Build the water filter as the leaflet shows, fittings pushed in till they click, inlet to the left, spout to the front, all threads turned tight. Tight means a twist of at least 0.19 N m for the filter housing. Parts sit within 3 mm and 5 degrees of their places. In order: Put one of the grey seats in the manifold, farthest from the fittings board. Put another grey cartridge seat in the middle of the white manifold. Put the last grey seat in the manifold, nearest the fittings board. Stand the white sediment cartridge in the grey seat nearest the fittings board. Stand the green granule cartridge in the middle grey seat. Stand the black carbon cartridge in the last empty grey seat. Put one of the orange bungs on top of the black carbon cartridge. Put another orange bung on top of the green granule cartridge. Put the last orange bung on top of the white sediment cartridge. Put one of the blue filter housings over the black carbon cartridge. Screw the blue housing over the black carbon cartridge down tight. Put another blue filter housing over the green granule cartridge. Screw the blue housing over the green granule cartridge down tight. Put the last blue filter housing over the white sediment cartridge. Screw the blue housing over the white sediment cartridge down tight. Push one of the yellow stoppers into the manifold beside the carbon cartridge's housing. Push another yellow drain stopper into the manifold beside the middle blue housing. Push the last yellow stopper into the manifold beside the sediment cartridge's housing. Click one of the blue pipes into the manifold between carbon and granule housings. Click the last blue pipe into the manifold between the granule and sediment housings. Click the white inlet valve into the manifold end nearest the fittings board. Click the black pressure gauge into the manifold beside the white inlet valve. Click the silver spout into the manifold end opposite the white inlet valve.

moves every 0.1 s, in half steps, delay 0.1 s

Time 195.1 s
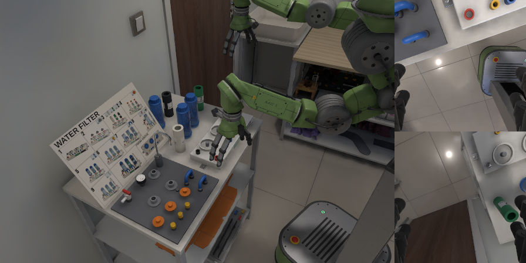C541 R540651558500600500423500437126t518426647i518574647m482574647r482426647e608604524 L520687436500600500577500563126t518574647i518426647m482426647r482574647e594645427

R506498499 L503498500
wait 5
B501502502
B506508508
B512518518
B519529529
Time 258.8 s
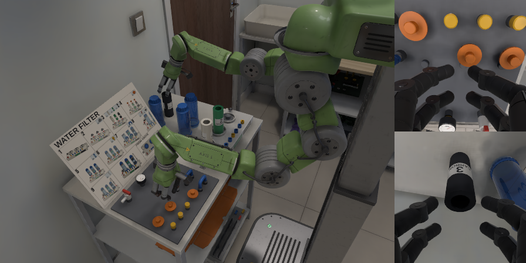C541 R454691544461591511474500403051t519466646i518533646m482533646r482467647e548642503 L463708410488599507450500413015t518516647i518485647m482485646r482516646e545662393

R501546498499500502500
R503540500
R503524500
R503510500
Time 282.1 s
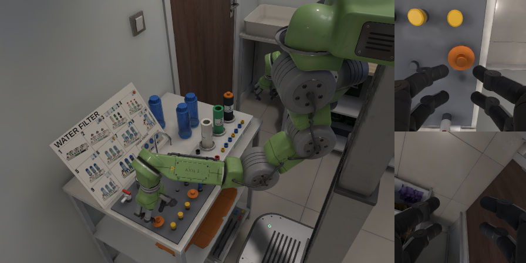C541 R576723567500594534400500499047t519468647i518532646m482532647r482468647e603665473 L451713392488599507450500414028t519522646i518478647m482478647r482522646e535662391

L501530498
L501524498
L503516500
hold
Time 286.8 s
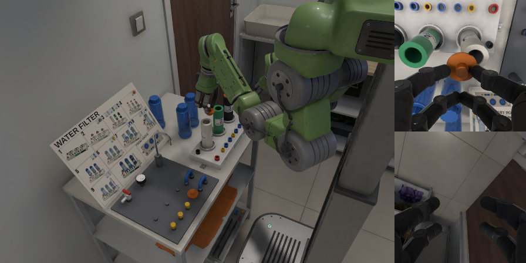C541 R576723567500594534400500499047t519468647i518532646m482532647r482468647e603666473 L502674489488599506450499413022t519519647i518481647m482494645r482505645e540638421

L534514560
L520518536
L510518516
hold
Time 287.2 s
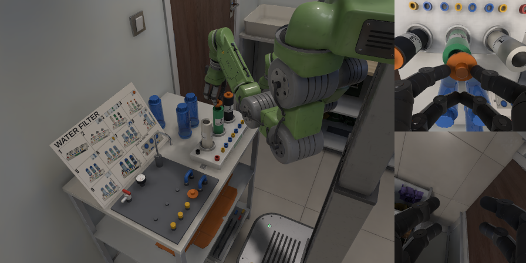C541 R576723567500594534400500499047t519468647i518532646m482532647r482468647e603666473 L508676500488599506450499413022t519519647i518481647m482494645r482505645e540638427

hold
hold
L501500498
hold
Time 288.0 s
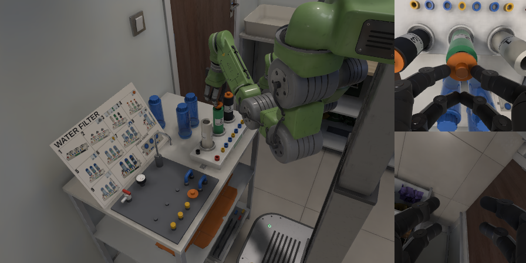C541 R576723567500594534400500499047t519468647i518532646m482532647r482468647e603666473 L508679501489599507450500413022t519519647i518481647m482494645r482505645e540639427

L502518497
L501514498
L500506497
L500502497
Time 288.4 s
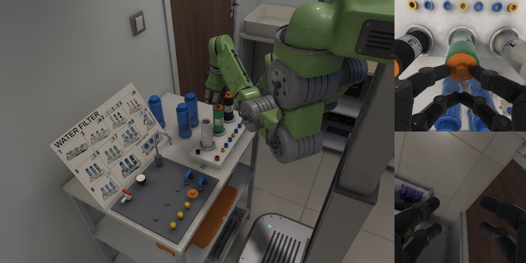C541 R576723567500594534400500499047t519468647i518532646m482532647r482468647e603666473 L508683501489599507450500413022t519519647i518481647m482494645r482505645e540641427

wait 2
Lt500490496i500516494m500511494r500489494
Lt500495498i500509497m500500498r500500498
Lt500501500i500500499m500488501r500512501
Lt500502500i500497500m500484502r500516502
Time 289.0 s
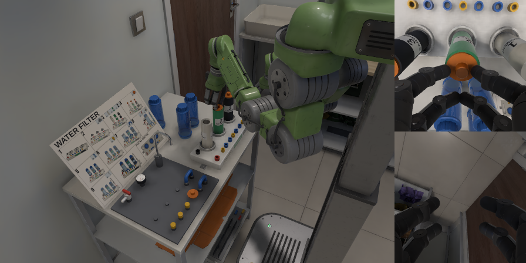C541 R576723567500594534400500499047t519468647i518532646m482532647r482468647e603666473 L508683501489599507450501413023t519520646i518481647m482493645r482507645e540641427

Lt500503500
L502500497i500497501
hold
Lt499502501m500499500
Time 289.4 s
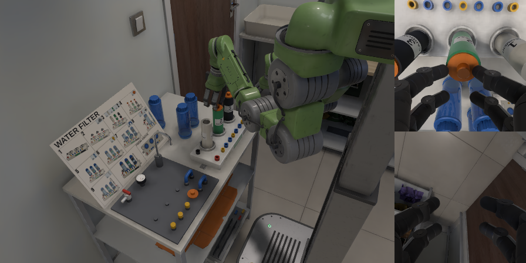C541 R576723567500594534400500499047t519468647i518532646m482532647r482468647e603666473 L508683501489599507450500413028t519522646i518478647m482478647r482521647e540641427

L500498497
hold
L500492497
L499480494
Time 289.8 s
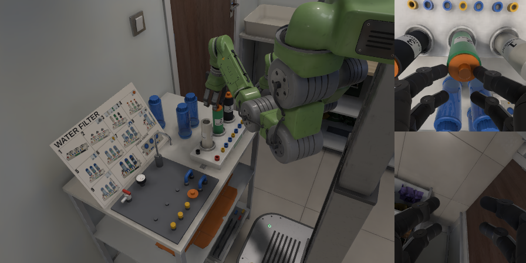C541 R576723567500594534400500499047t519468647i518532646m482532647r482468647e603666473 L508683501489599507450500413029t518523647i518478647m482478647r482521647e540641427

L497472485500494500500t501500500e501492496
L494470472500484503500t501499500e503496487
L488476454502474504500
L482480437502466504500
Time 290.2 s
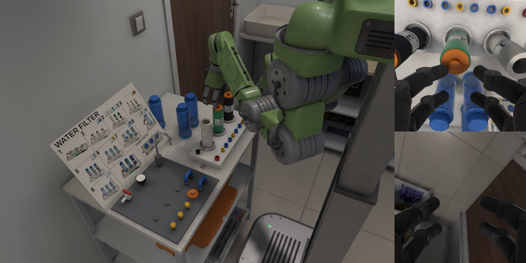C541 R576723567500594534400500499047t519468647i518532646m482532647r482468647e603666473 L507678497487599507457500410029t519522647i518478647m482478647r482522647e540640425

L477488426502462504500
L477496423501462506500
L477502420499462504500
L476508422499462504500
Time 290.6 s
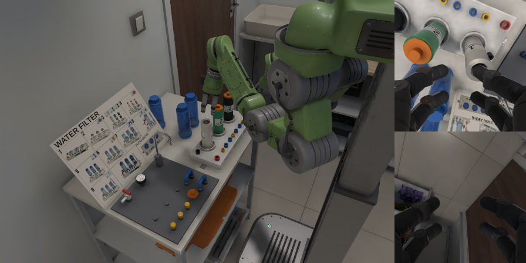C541 R576723567500594534400500499047t519468647i518532646m482532647r482468647e603666473 L502676482482598504482501402028t519522647i518478647m482478647r482522647e543640415

Re500498500 L474512420499462504500e511520458
L476516422498462506500e514524460
L477520420498462506500e517516460
Re500498500 L477522420498462506500e517512463
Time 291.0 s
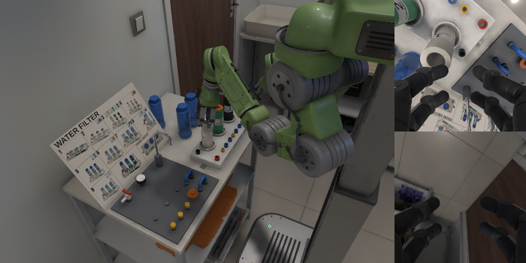C541 R576723567500594534400500499047t519468647i518532646m482532647r482468647e603666473 L496679463478598498514501401028t519522647i518478647m482478647r482522647e546644402

L477524423496462505500e516512467
L479528424496462505500
L480532425496462505500
L480534425496462505500
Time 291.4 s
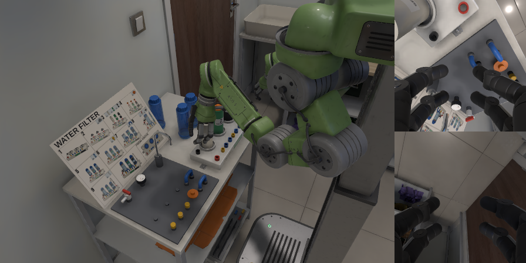C541 R576723567500594534400500499047t519468647i518532646m482532647r482468647e603665473 L491684449477597491538501407028t519522647i518478647m482478647r482522647e549646397

L480536425496462505500
L482538429496462505500
L482544429495462506500
L484546431495462506500
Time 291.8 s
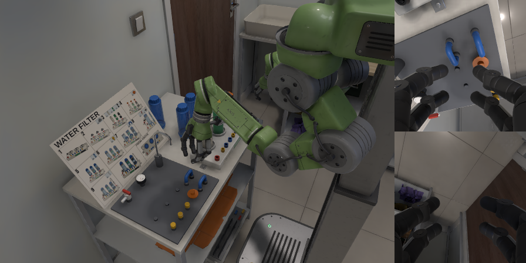C541 R576723567500594534400500499047t519468647i518532646m482532647r482468647e603665473 L486692433478596482562500422028t519522647i518478647m482478647r482522647e553649391

L487548433496464505500
L489550437496464505500
L491548447495468503500
L493544461496476502500
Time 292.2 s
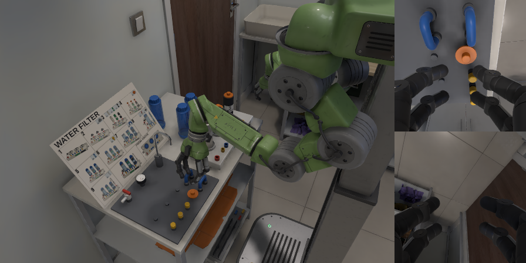C541 R576723567500594534400500499047t519468647i518532646m482532647r482468647e603665473 L483703419481595474581500442028t519522647i518478647m482478647r482522647e556652389

L496536473499484502500
L498528486
L502518491
L502508497499500502500
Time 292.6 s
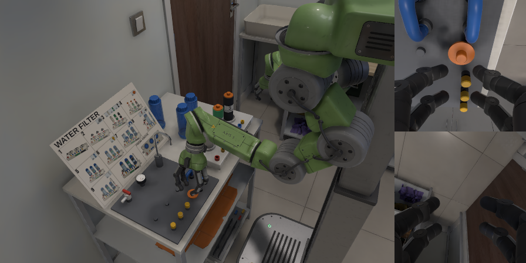C541 R576723567500594534400500499047t519468647i518532646m482532647r482468647e603665473 L482711414483594471587500450028t519522647i518478647m482478647r482522647e556654389

hold
hold
hold
L500506497r500501500
L500514497
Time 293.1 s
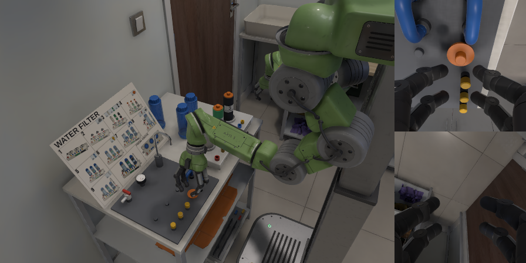C541 R576723567500594534400500499047t519468647i518532646m482532647r482468647e603665473 L482711414483594471587500450028t519522647i518478647m482478647r482522647e557654389

L500524497
L501528498
L501524498
L501516498
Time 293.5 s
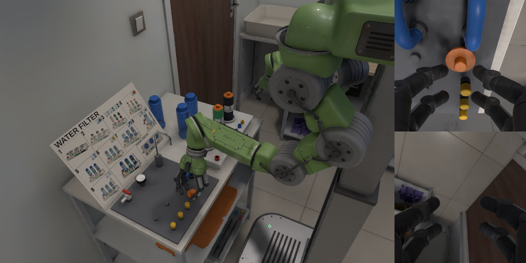C541 R576723567500594534400500499047t519468647i518532646m482532647r482468647e603665473 L482716414483594470587500450028t519522647i518478647m482478647r482522647e556655389

hold
L500500500
hold
hold
Lt500497500i500504500m500503500r500497500
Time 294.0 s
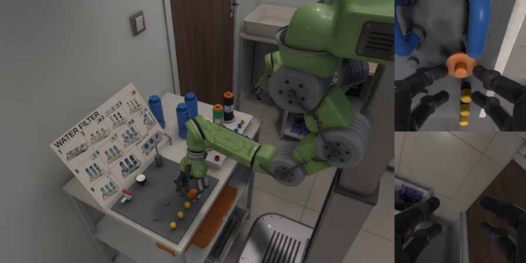C541 R576723567500594534400500499047t519468647i518532646m482532647r482468647e603665473 L482718414483594471587500450028t519522647i518478647m482478647r482522647e556656389

Lt500494500i500506500m500505500r500495500
Li500506500m500505500r500495500
Lt500494500i500506500m500506500r500495500
Lt500499499i500502499m500506500r500495500
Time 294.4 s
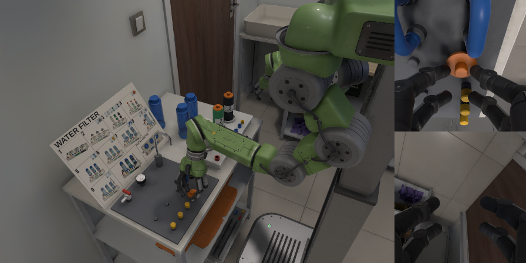C541 R576723567500594534400500499047t519468647i518532646m482532647r482468647e603665473 L482718414483594471587500450022t519519647i518480648m482483647r482518647e556656389

Lm500506500r500495500
L501502498m500506500r500495500
Lm500506500r500494500
Lm500506500r500494500
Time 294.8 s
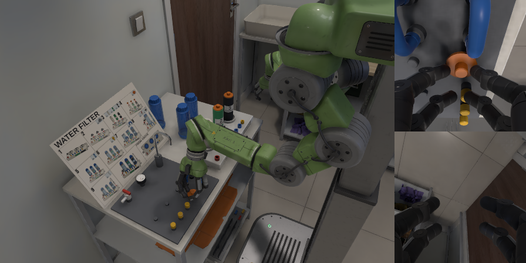C541 R576723567500594534400500499047t519468647i518532646m482532647r482468647e603665473 L482718414483594471587500450022t519519647i518480647m482490647r482512647e556656389

Lm500505500r500494500
Li500503499m500502499r500498499
Lt500494498i500510497m500507496r500493496
Lt500490496i500516494m500513493r500487493
Lt500487495i500519492m500516491r500485492
L501498498m500515492
L501488498
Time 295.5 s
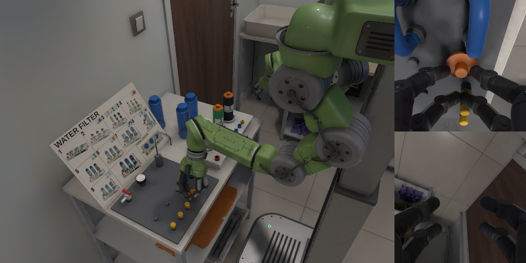C541 R576723567500594534400500499047t519468647i518532646m482532647r482468647e603665473 L482718414483594471587500450022t519519647i518480647m482495646r482506646e557656389

L499472502500502500500t500491497i500514495m500510496r500491496
L497450513500506500500t500494498i500510497m500505498r500495498
L496434527500510500500e485490509
L497426549500516500500t500493498m500507497r500494498
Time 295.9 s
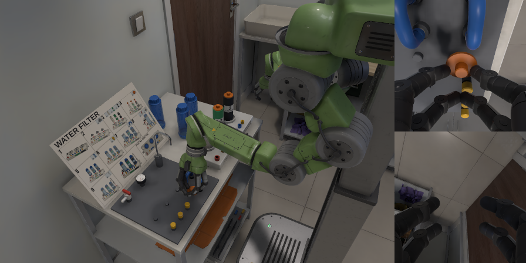C541 R576723567500594534400500499047t519468647i518532646m482532647r482468647e603665473 L482712415482594471586500448022t519519647i518480647m482495646r482507646e556654389

L500426567500524500500t500492497i500512496m500509496r500492496
L507430577500528500500t500491497i500514495m500510495r500490495
L513436580500530500500t500490496i500516494m500512494r500488494
L519440582500530497500t500488496i500517494m500513494r500487494
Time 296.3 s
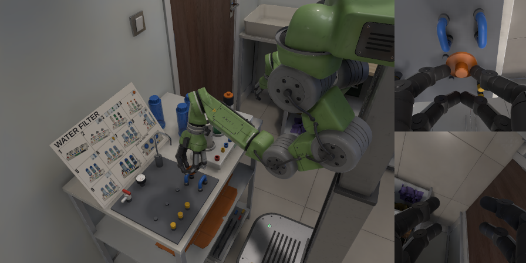C541 R576723567500594534400500499047t519468647i518532646m482532647r482468647e603666473 L482697428477594474576501435022t519519647i518481647m482495646r482507646e552651393

L524444583500528497500t500487495i500519493m500515493r500486493
L527446585500528500500
L528450586500530500500
L530456588501530498500t500489496i500516494m500512494r500488495
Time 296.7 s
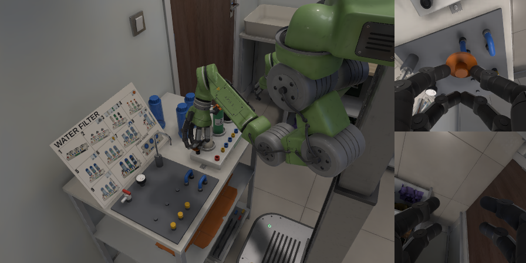C541 R576723567500594534400500499047t519468647i518532646m482532647r482468647e603666473 L487684447472594479560500420022t518519647i518480647m482496646r482506645e547645399

L531460586501532498500t500493498i500511496m500507497r500493497
Re500498500 L529468579501530498500t500492497i500513495m500509496r500491496e489492542
L525478571503528500500t500490497i500515495m500510495r500489495
L519492556503524500500t500494498i500509497m500506498r500494498
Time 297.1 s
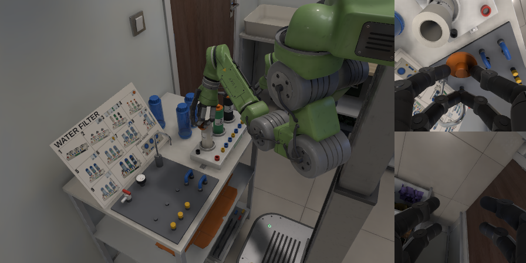C541 R576723567500594534400500499047t519468647i518532646m482532647r482468647e603665473 L493676465469594485541499409022t518519647i518481647m482495646r482507646e545641409

L514502540500520500500
L508508522500514500500m500506497
L504510508503508500500
L502506501
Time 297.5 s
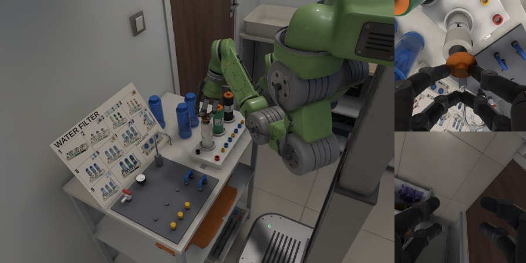C541 R576723567500594534400500499047t519468647i518532646m482532647r482468647e603665473 L496676475467594490527499404022t518519647i518481647m482495646r482507646e544642414

hold
hold
hold
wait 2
L501500496
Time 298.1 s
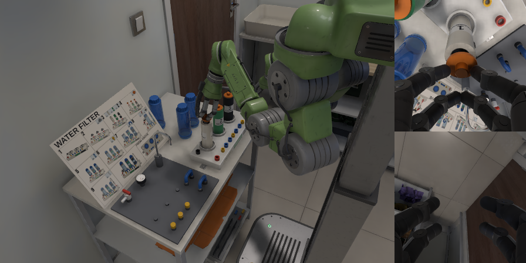C541 R576723567500594534400500499047t519468647i518532646m482532647r482468647e603665473 L496677476467594492526500403022t518519647i518481647m482495646r482507646e544643413

hold
hold
hold
L501504498
L500510500
